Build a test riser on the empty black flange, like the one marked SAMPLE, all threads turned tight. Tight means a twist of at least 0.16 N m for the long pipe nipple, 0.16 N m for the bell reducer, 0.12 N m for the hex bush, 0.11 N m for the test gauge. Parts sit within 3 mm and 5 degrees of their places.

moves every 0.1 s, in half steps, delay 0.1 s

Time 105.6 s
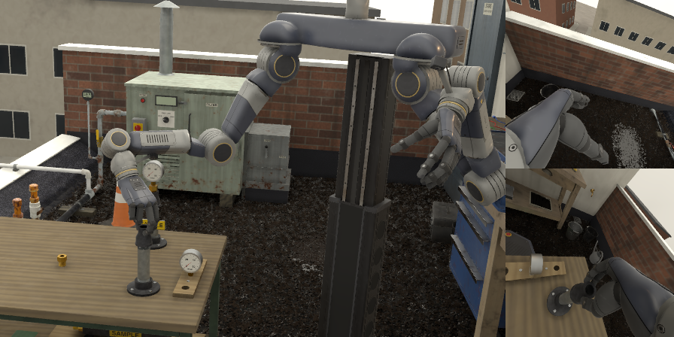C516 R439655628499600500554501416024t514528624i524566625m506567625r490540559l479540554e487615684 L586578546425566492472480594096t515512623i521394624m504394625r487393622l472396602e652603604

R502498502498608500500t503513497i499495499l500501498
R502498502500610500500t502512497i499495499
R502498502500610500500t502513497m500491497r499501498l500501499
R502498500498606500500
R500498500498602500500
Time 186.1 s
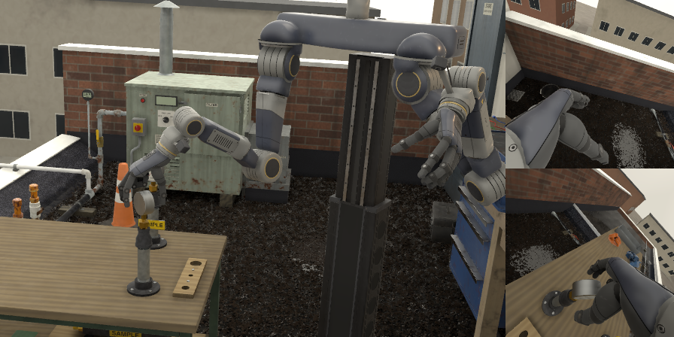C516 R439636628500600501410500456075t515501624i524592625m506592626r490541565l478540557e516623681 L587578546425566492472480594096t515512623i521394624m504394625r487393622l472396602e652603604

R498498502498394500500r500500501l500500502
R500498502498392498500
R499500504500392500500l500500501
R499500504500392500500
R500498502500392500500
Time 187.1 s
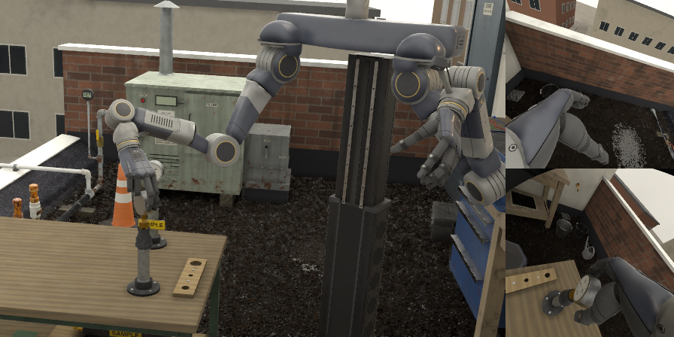C516 R439636628500600500567500425075t515501624i524592625m506592626r490541565l478540559e484609671 L586578545425566492472480594096t515512623i521394624m504394625r487393622l472396602e652604604

R502498502500490500500
hold
R502500502
hold
hold
hold
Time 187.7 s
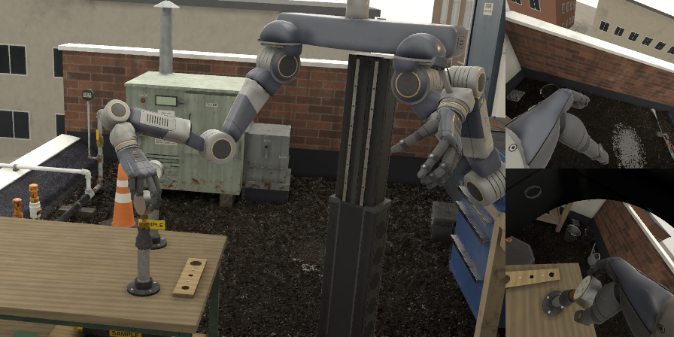C516 R439636628500600500570500428075t515501624i524592625m506592626r490541565l478540559e483608672 L586578546425566492472480594096t515512623i521394624m504394625r487393622l472396602e652603604

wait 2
Rt500508500i500492500m500492500
Rt500504500i500498500m500498499
R502500500500502500500t501517500i499492500m500492499r500500499l501500499
R502500500500504500500t500504500i500496500m500495500r500499501l501499501
R502498502500516500500t500503500
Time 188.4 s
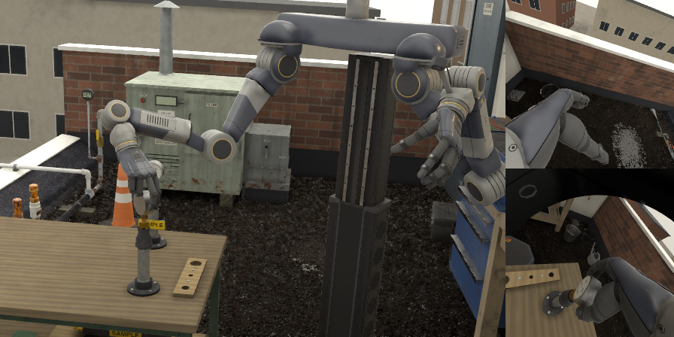C516 R439636628500600500569500427060t515510625i523585626m506585625r490540565l479539559e483609672 L586578546425566492472480594096t515512623i521394624m504394625r487393622l472396602e652603604

R502498502500536500500t500508499i500496500m500497500r500499500
R502500502500566500500t502525496i499489499m500490498r500500497l500501498
R502498502500594500500t503538491i498482498m499483496l501500497
R502498502500608500500t503535492i499483498m499484496r500500497l501500497
R502498502498610502500t502528495i499486499m499487497r500500497l501500497
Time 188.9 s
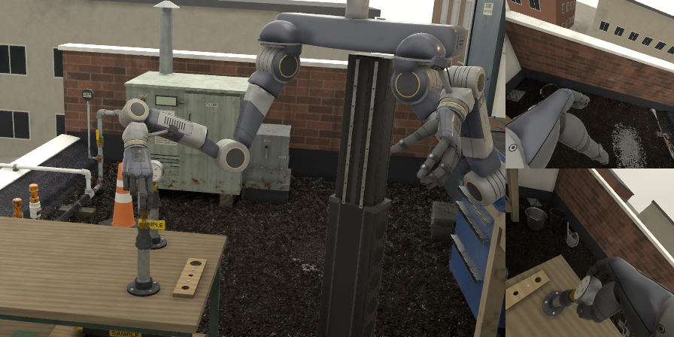C516 R439636628500600501507501400057t515512624i523584625m506584625r490540563l479539557e498618676 L586578546425566492472480594096t515512623i521394624m504394625r487393622l472396602e652603604

R502498500500610502500t502522496i499489499m500490498r500500497
R502498500500610500500t501516498i499492500m500492499r500500497l500500498
R500498502498610500500t501511499i500495500m500495499r500500497l500500498
R500498502498608500500t501508500i500496500m500497500l500501498
R502498500500608500500t501507500i500497500r500501498l500501498
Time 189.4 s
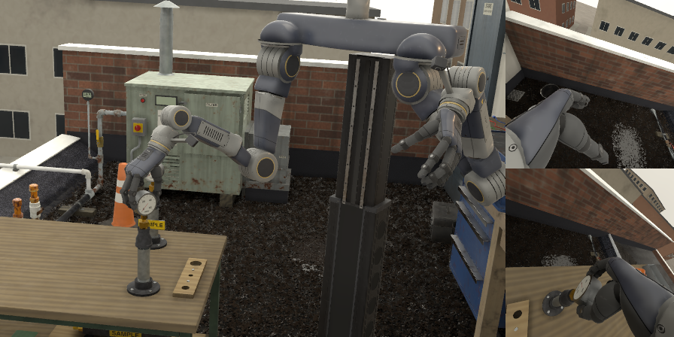C516 R439636628500600500418500443058t515511624i524585626m506584625r490539559l479540553e515623682 L587578545425566492472480594096t515512623i521394624m504394625r487393622l472396602e652603604

R502500500500610500500t501509499i499496500m500496499r500501498l500501498
R500500502500612500500t501515499i499493500m500493499
R500500502500612500500t502519497i499490499m500491498r500501499l500501499
R500498502500612500500t502520497m500490498
R500498502500606498500t502522497i499488499m500488498r499502499l500501499
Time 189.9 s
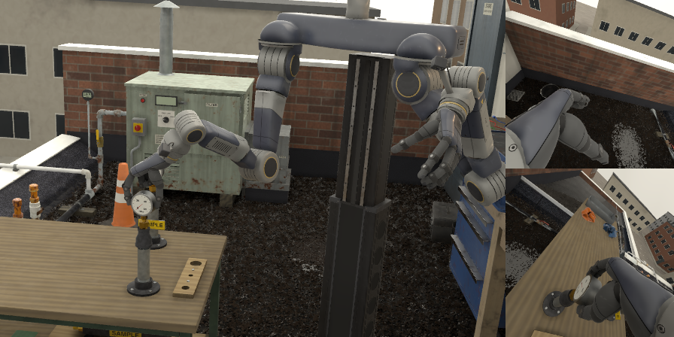C516 R439637628499600499409500542057t515512624i523584625m507584625r490541557l478541551e512619669 L587578545425566492472480594096t515512623i521394624m504394625r487393622l472396602e652603604

R499498504500586498500t501520497i499489499m499489498
R499498504502560500500t501518498i500490500m499490499
R501496504502532498500t502517498i500491500m500491499r500501499
R501496504500510498500t502516499m500492499
hold
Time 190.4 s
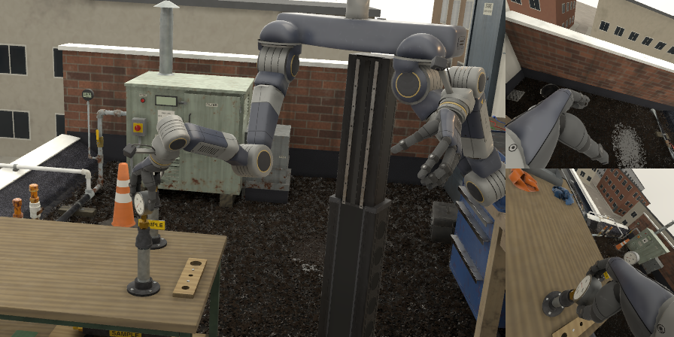C516 R439636628500600500439500579058t516511624i524584626m507584625r490543556l478542551e508613658 L586578545425566492472480594096t515512623i521394624m504394625r487393622l472396602e652603604

Rt501515498i499492499
Rt501517498
hold
hold
R499496504
Rt500516499
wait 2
Rt500508499i500496500m500496499
Rt500500499i500501500m500501500
R501496504500496500500t500499500i500502500m500502500
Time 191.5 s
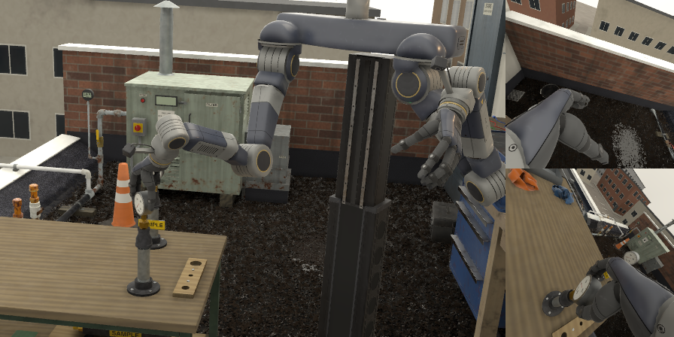C516 R439636628500600500439500579059t515510624i524584625m506584625r490543556l478542551e508613658 L586578545425566492472480594096t515512623i521394624m504394625r487393622l472396602e652603604

R501496504500490500500t500498500i500503500m500503500
R501498504500474500500t500497500i500504500m500504500
R499502504500454500500t500492500i500507500m500507500r500499502l500499501
R500502502500428500500t500493500i500505500m500505500r500498506l501498505
R500500502500408500500t500496500i500502500r500499504l500499504
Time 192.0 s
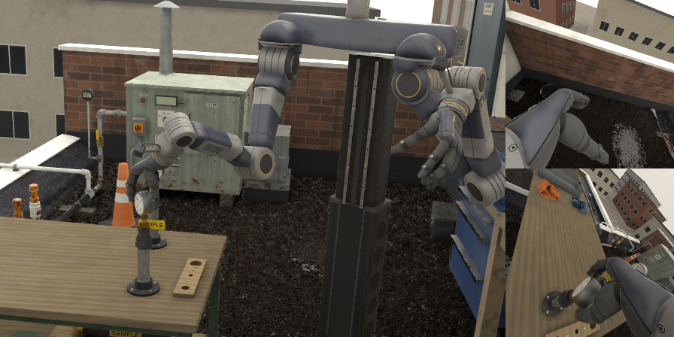C516 R439636628500600500415500552074t516503625i524592625m506591625r490541558l478541552e511618666 L587578545425566492472480594096t515512623i521394624m504394625r487393622l472396602e652603604

R499500504500398500500r500498504l501498504
R501500504500396500500r500499505l501499504
R501500504498398500500l501499504
R499498504498398500500r500501503
R498498502500398502500r500500502
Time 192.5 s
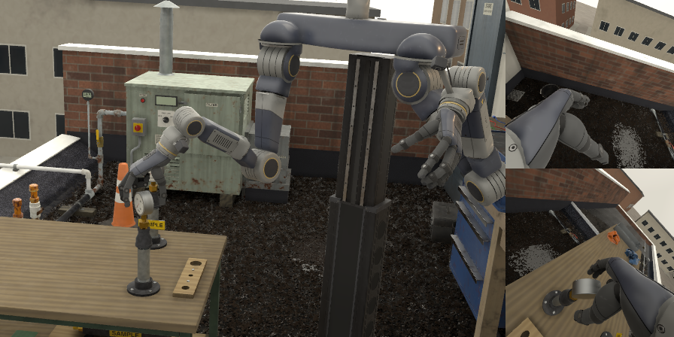C516 R439636628501600500409501459075t515502624i524592625m506592625r490540565l479539559e515623681 L587578546425566492472480594096t515512623i521394624m504394625r487393622l472396602e652603604

R498500502500398502500r500500501l500500501
R500500502500396500500
R499498504498396498500
R499500504498396498500
R500500502500396500500
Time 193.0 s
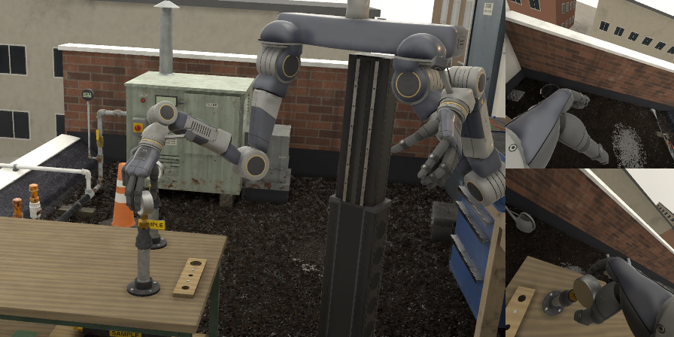C516 R439636628500600500482500402075t516502624i524592625m506592625r490540566l479539559e503620678 L586578545425566492472480594096t515512623i521394624m504394625r487393622l472396602e652603604

R500498502500398502500
R502498502500402500500
R501498504500418500500
R499498504498442500500
R502498502498470500500
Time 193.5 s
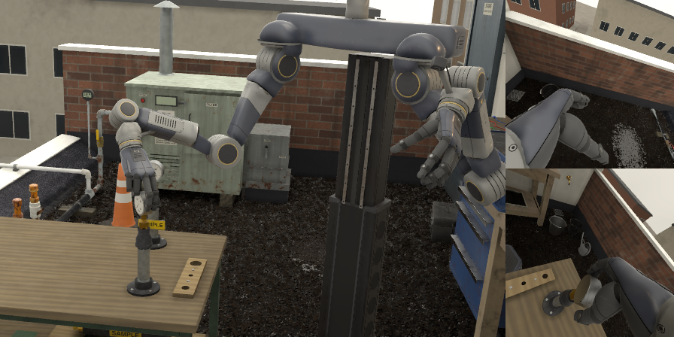C516 R439636628500600500559500419075t516502624i524592625m506592625r490540566l479539559e486611674 L586578545425566492472480594096t515512623i521394624m504394625r487393622l472396602e652603604

hold
hold
hold
hold
hold
R500500500
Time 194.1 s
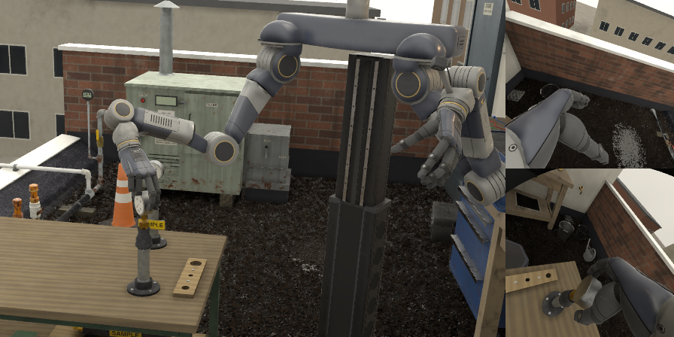C516 R439636628500600500562500422075t516502624i524592625m506592625r490540566l479539559e485610673 L586578546425566492472480594096t515512623i521394624m504394625r487393622l472396602e652603604

R500502500
hold
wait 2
Rt499508500i500491500m500492500
Rt500504500i500497500m500498500
Rt500518499i500491500m500492499r500500498l500501498
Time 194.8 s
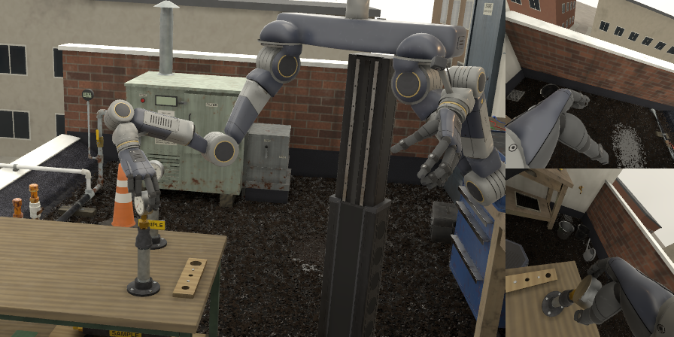C516 R439636628500600500562500422067t515505625i524587625m506588625r490540566l479539559e485610673 L586578546425566492472480594096t515512623i521394624m504394625r487393622l472396602e652603604

R502498502500504500500t500504500i500495500m500495500r500500501l501500500
R502498502500518500500t500499500r500500501l500500501
R502498502500534500500t501509500i500495500m500496500r500500501l500500501e527516497
R502500502500564500500t502526496i499490499m500491498r500500497l500501498
R502500502500592500500t503537492i498484499m499486497
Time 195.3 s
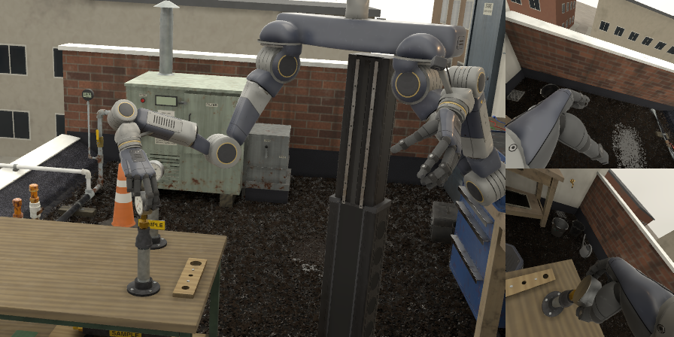C516 R439636628500600500545500411059t515510625i524584625m507584625r490540566l478539560e491614674 L586578545425566492472480594096t515512623i521394624m504394625r487393622l472396602e652604604

R502498502500604500500t503533493r500500497l501501497
R502498502500606500500t503529495r500500497l501501498
R502498502500606500500t502523496i499487499m500489498r500500497l501501498
R500498502500606500500t501519497i500489499m500491498r500500497l500500498
R500498502500606500500t501515498i500491499m500493499r500500497l500500498
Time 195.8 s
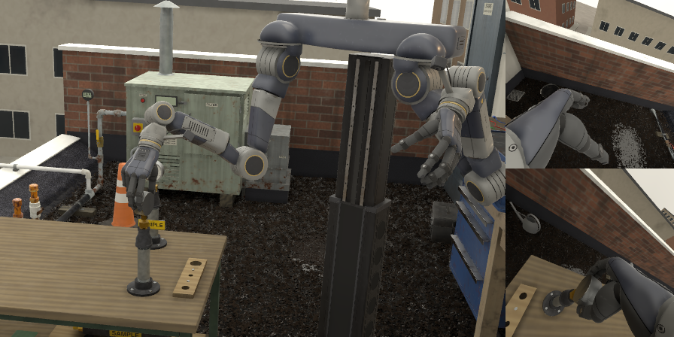C516 R439636628500600501451501413057t515512625i523584626m506584625r490540561l479541555e511623681 L587578546425566492472480594096t515512623i521394624m504394625r487393622l472396602e652603604

R502498502500606500500t501512499i500493500m500495500l500500498
R502498502500606500500t501510500i499494500r500501497l500501498
R500498502500606500500t501510499m500495499l500501498
R500500502500606500500t501513499i499492500m500494499l500501498
R500500502500606500500t501518497i499490499m500492498r499501499
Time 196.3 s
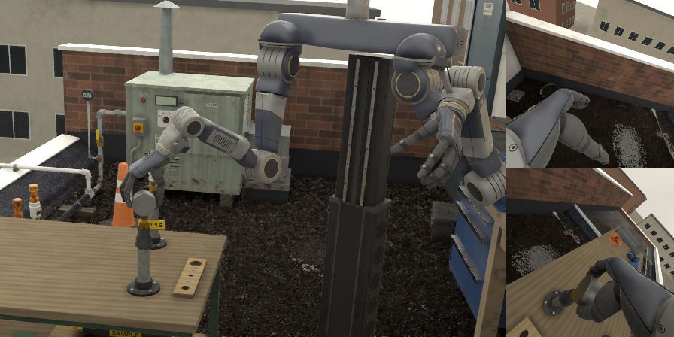C516 R439636628501600500400501494058t515511625i523585626m506584625r490541557l478542552e515622676 L586578546425566492472480594096t515512623i521394624m504394625r487393622l472396602e652603604

R499498504500608500500t501520497i499489499m500491498
R499498504500604500500r500502499
R499498504502584500500t501519498
R501496504502558500500t501517498i500491500m500492499
R501496504500530500500m500493499
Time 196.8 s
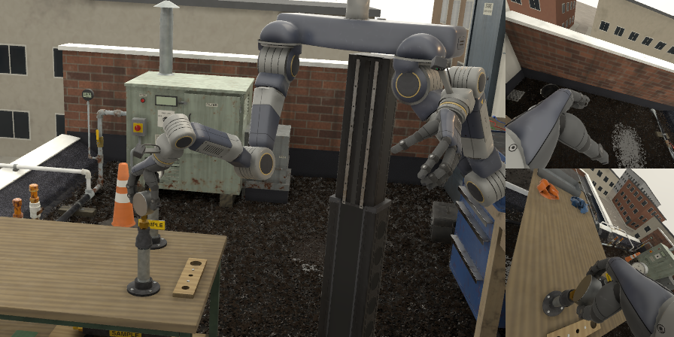C516 R439637628500600501432500574057t515511624i523584625m506583625r490543556l478542551e509614659 L586578545425566492472480594096t515512623i521394624m504394625r487393622l472396602e652603604

Rt501516498
hold
hold
Rt501512499i499493499m499495499
Rt500504500i500498500m500498500
R499498504500496500500t500499500i500501500m500501500
